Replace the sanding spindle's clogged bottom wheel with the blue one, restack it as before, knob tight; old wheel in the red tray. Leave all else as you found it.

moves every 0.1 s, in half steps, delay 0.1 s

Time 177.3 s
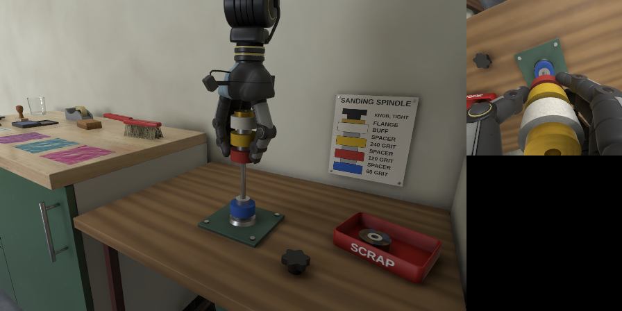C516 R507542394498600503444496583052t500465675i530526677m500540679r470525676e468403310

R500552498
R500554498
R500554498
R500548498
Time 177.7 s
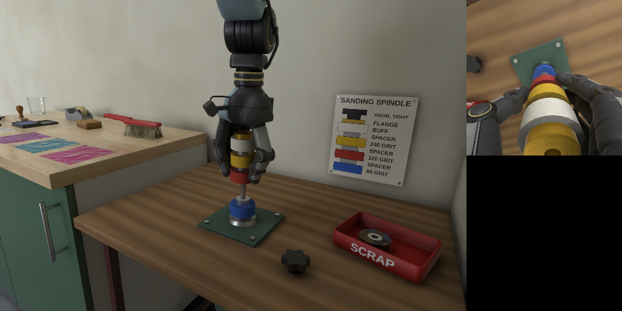C516 R507553394498600503444496583052t500465675i530526677m500540679r470525676e471409314

R500540498
R500530498
R500520498
hold
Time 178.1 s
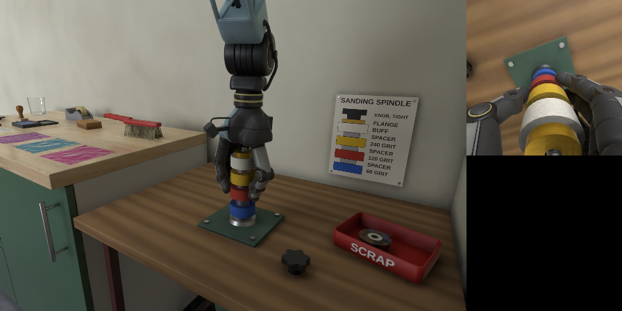C516 R507562394498600503444496583052t500465675i530526677m500540679r470525676e473413316

hold
hold
R498502500t500509498i500497499m500490498r500498499
Rt500499500i500499500m500499500r500500501
Ri500501500m500501500r500501500
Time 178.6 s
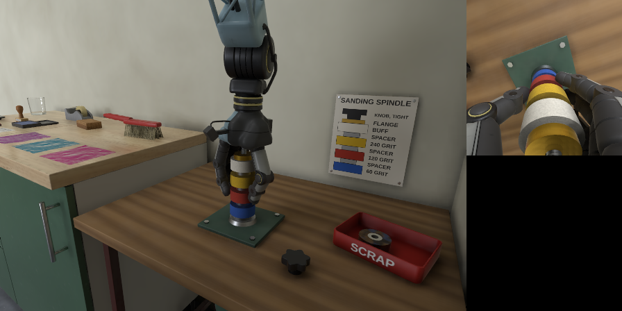C516 R507562394498600503444496583053t500465675i530526677m500541679r470526676e473413316

Ri500501500
Rt500499500i500502500m500501500r500501500
Ri500502500m500501500r500502500
Rt500495500i500506500m500505500r500506500
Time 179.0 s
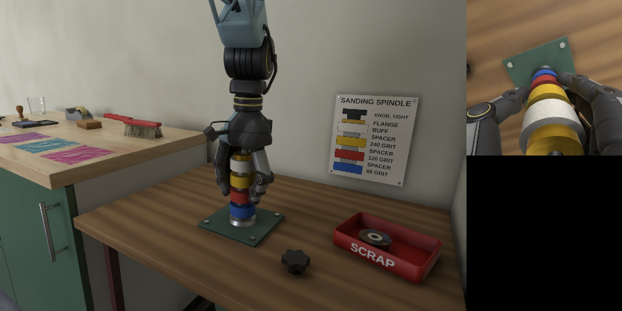C516 R507562394498600504444496583056t500463675i530528677m500542679r470527677e473413316

R498498500t500490500i500514501m500508500r500516501
R500480500t500488500i500516501m500510499r500518501
R500456500t500489500i500515501m500509499r500516501
R500426500t500493500m500504499
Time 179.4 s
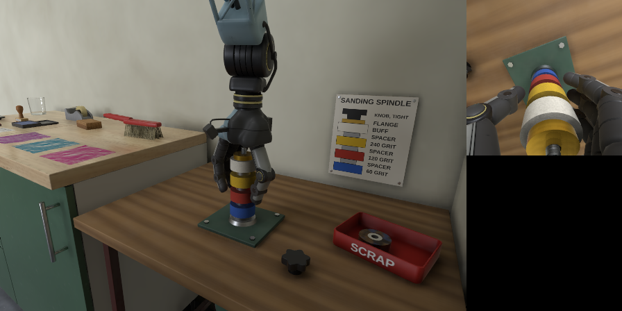C516 R507558394498600504444496583076t500453676i530543678m500552678r470544678e472411315

R498406500i500505500m500501500
R502394498m500498500
R504394494500502500500
R514416477498510500500m500497500e477458461
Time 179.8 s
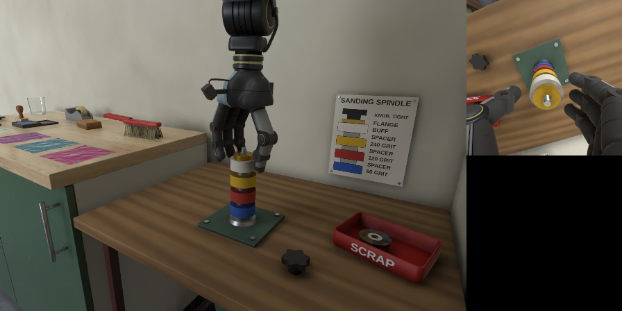C516 R507537394499600504444496583080t500449675i530548678m500552678r470548678e465399308

R523444456498520500500m500497500
R537480431498530500500m500497500
R547504419498536500500
R548520413496538500500
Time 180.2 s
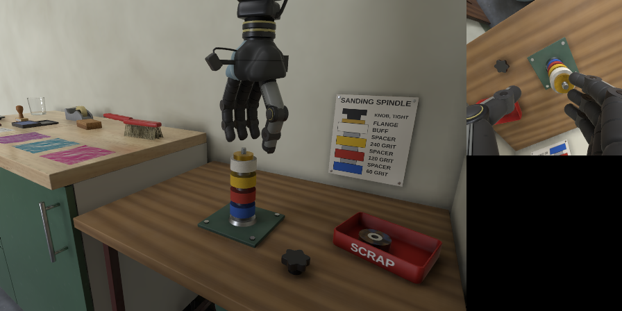C516 R513530381500600503462497592077t500449676i530548678m500549678r470548678e463394301

R548526411496538500500
R546534415498536500500
R547548419498534500500
R539570429496530500500
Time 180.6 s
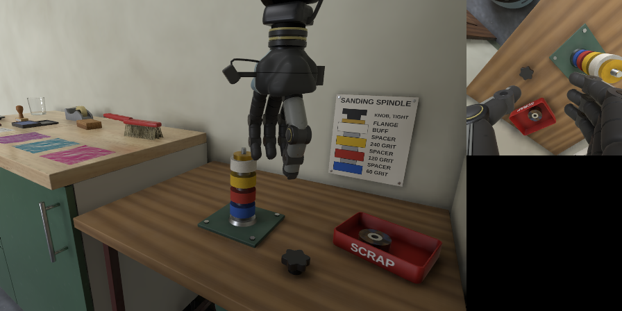C516 R523538362500600502488498599077t500449675i530548678m500549678r470548678e465394295

R530584444496524498500
R519594463498516498500
R511594479500508498500
R503578492
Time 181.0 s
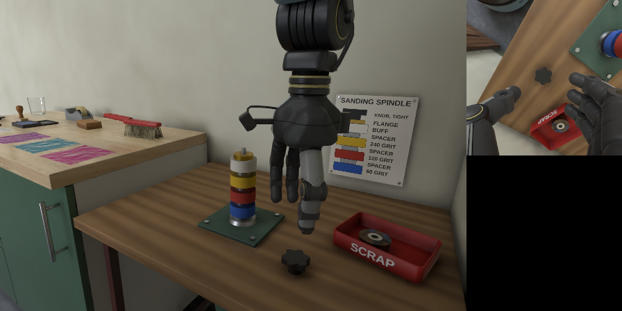C516 R528557353500600500501500600077t500449675i530548678m500549678r470548678e473403297

R500552498
R498524500
hold
R500500500500502500500
